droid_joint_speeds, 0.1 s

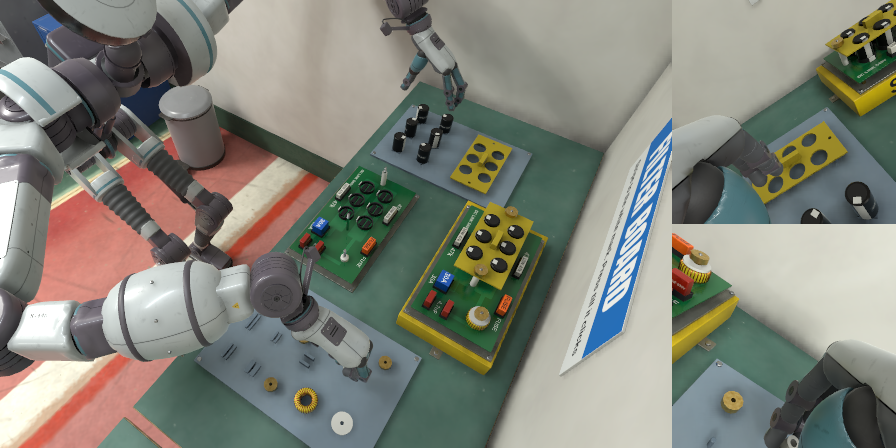R joints 124 48 -83 94 58 -68 51, 907 -227 883, 6 -1 -100, 100 0 6, 0, tips 22 47 152, 34 66 154, 9 70 154. L joints 19 110 19 108 90 -50 31, 721 487 973, 0 -1 -100, -100 0 0, 119, tips 21 14 152, 30 -130 154, 6 -130 154. Torso joints 268. Base. Camera 1031 -477 1721, -31 50 -81, 84 54 2

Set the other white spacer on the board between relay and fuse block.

[0.20, -0.11, 0.09, 0.10, 0.14, -0.36, 0.07, 1.00, 0.000, 0.000, 0.000, 0.000, 0.000, 0.000, 0.000, 0.000, 0.000, -0.03, 0.01, 0.00, 0.01, -0.02, 0.02, 0.02, 0.00, 0.000, 0.000, 0.000, 0.000, 0.000, 0.000, 0.000, 0.000, 0.000, 0.012, 0.000, 0.000, 0.00]
